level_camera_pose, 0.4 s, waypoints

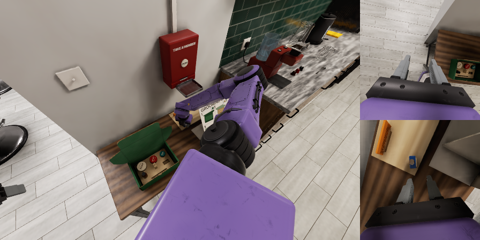R 33 731 525, 10 97 24, 94 -2 -33, 36. L -528 474 70, -23 91 35, 83 0 55, 50. Base. Head -59 53. Camera 839, 0 80 61, 100 0 0
R508683381510597524594498467036 L368618268477591535583500555050 B500500500 E500500

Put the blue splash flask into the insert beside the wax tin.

R508687393519591538589500455036 L368619268
